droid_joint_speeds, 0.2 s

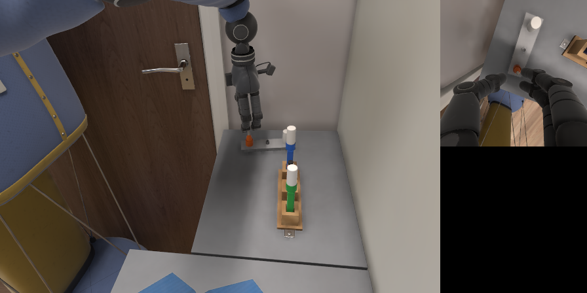R joints 108 -7 -106 95 -71 15 -107, 621 279 91, 1 0 -100, 49 -87 1, 26, tips 0 -25 176, 15 23 178, -15 23 178. Torso joints 609. Camera 821 -468 590, -29 74 -60, 95 30 -9

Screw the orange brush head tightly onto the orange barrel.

[-0.01, 0.01, -0.01, 0.01, 0.01, -0.01, 0.00, 0.83, 0.000, 0.000, 0.000, 0.000, 0.000, 0.000, 0.000, 0.000, 0.000, 0.000]
